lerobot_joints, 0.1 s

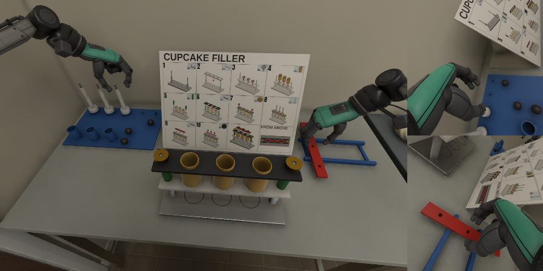R joints 83 38 -95 48 129 -75 -95, 572 -247 851, -1 0 -100, -9 100 0, 39, tips 15 20 124, 23 74 125, 7 73 125, -10 40 66, -21 40 59. L joints 85 61 -78 66 110 -64 -48, 593 385 971, 0 1 -100, -70 72 0, 39, tips 15 -20 124, 24 -73 125, 6 -74 125, -10 -40 66, -22 -39 59. Torso joints 270. Base. Head 11 43. Camera 123 16 1322, 65 14 -75, 19 -98 -2
{"right_j1.pos": 83.2, "right_j2.pos": 37.7, "right_j3.pos": -94.8, "right_j4.pos": 47.7, "right_j5.pos": 129.4, "right_j6.pos": -74.7, "right_j7.pos": -95.3, "right_grip.pos": 40, "right_thumb_x.pos": 15.3, "right_thumb_y.pos": 19.9, "right_thumb_z.pos": 124.2, "right_index_x.pos": 23.4, "right_index_y.pos": 73.5, "right_index_z.pos": 124.9, "right_middle_x.pos": 6.5, "right_middle_y.pos": 73.4, "right_middle_z.pos": 125.5, "right_ring_x.pos": -9.8, "right_ring_y.pos": 39.8, "right_ring_z.pos": 66.1, "right_little_x.pos": -21.5, "right_little_y.pos": 39.5, "right_little_z.pos": 59.2, "left_j1.pos": 85.0, "left_j2.pos": 61.3, "left_j3.pos": -77.6, "left_j4.pos": 66.0, "left_j5.pos": 110.3, "left_j6.pos": -64.0, "left_j7.pos": -47.7, "left_grip.pos": 40, "left_thumb_x.pos": 15.1, "left_thumb_y.pos": -19.8, "left_thumb_z.pos": 124.4, "left_index_x.pos": 24.1, "left_index_y.pos": -73.1, "left_index_z.pos": 125.3, "left_middle_x.pos": 6.4, "left_middle_y.pos": -73.6, "left_middle_z.pos": 125.1, "left_ring_x.pos": -9.6, "left_ring_y.pos": -40.2, "left_ring_z.pos": 65.8, "left_little_x.pos": -21.5, "left_little_y.pos": -39.3, "left_little_z.pos": 59.4, "t1.pos": 270.2, "forward.pos": 0.0, "left.pos": 0.0, "turn_left.pos": 0.0, "pan.pos": 10.7, "tilt.pos": 42.8}

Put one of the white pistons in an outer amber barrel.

{"right_j1.pos": 83.4, "right_j2.pos": 37.9, "right_j3.pos": -94.8, "right_j4.pos": 48.1, "right_j5.pos": 129.3, "right_j6.pos": -74.7, "right_j7.pos": -95.1, "right_grip.pos": 40, "right_thumb_x.pos": 15.3, "right_thumb_y.pos": 19.7, "right_thumb_z.pos": 124.3, "right_index_x.pos": 23.5, "right_index_y.pos": 73.9, "right_index_z.pos": 124.8, "right_middle_x.pos": 6.5, "right_middle_y.pos": 73.3, "right_middle_z.pos": 125.5, "right_ring_x.pos": -9.9, "right_ring_y.pos": 39.8, "right_ring_z.pos": 66.1, "right_little_x.pos": -21.2, "right_little_y.pos": 39.5, "right_little_z.pos": 58.9, "left_j1.pos": 87.7, "left_j2.pos": 59.1, "left_j3.pos": -81.7, "left_j4.pos": 60.6, "left_j5.pos": 108.9, "left_j6.pos": -59.8, "left_j7.pos": -41.8, "left_grip.pos": 40, "left_thumb_x.pos": 15.0, "left_thumb_y.pos": -19.9, "left_thumb_z.pos": 124.4, "left_index_x.pos": 24.1, "left_index_y.pos": -72.8, "left_index_z.pos": 125.3, "left_middle_x.pos": 6.1, "left_middle_y.pos": -73.8, "left_middle_z.pos": 125.4, "left_ring_x.pos": -9.6, "left_ring_y.pos": -40.2, "left_ring_z.pos": 65.6, "left_little_x.pos": -21.4, "left_little_y.pos": -39.3, "left_little_z.pos": 59.5, "t1.pos": 268.9, "forward.pos": 0.0, "left.pos": 0.1, "turn_left.pos": 0.0, "pan.pos": 10.8, "tilt.pos": 42.8}
